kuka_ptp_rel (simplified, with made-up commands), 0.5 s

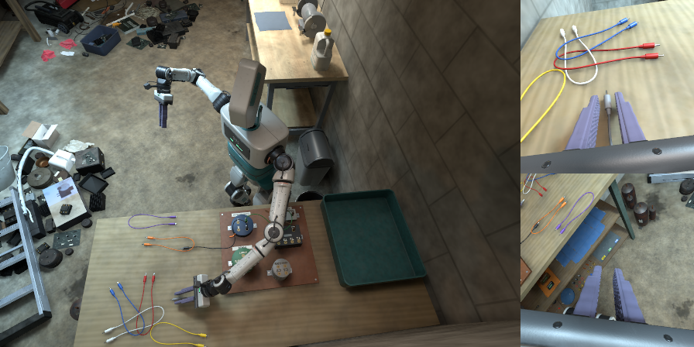R joints 147 104 -107 124 -70 94 -145, 355 -364 270, 45 36 -82, 1 -91 -40, 20. L joints 67 43 -77 43 -54 35 -58, 746 354 26, 70 -41 -59, -50 -87 0, 26. Torso joints 376. Base. Camera 625 666 1411, -37 -37 -86, -77 63 6

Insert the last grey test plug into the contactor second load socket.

R: PTP_REL {A1 -0.04, A2 -0.09, A3 -0.08, A4 -0.08, A5 -0.03, A6 -0.08, A7 -0.02}
L: PTP_REL {A1 -0.78, A2 -2.32, A3 1.26, A4 -3.83, A5 0.93, A6 0.95, A7 -3.11}
L: GRIP(0.1)
